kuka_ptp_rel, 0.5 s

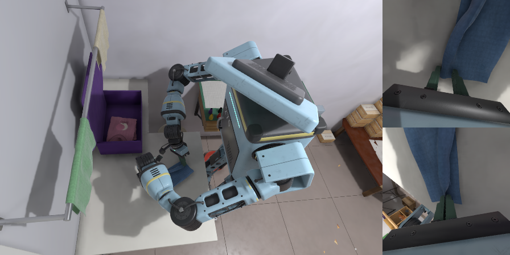R joints 64 29 -99 106 -102 53 38, 248 -10 22, -30 43 -85, 48 -70 -53, 2. L joints 72 17 -95 78 -113 75 -85, 440 74 13, -2 4 -100, -48 87 4, 28. Torso joints 512. Base. Camera 419 498 1139, -18 -54 -82, -98 12 13

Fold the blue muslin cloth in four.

R: GRIP(2.5)
L: PTP_REL {A1 -0.08, A2 0.78, A3 0.13, A4 0.62, A5 0.29, A6 -0.20, A7 -0.31}
L: GRIP(21.9)
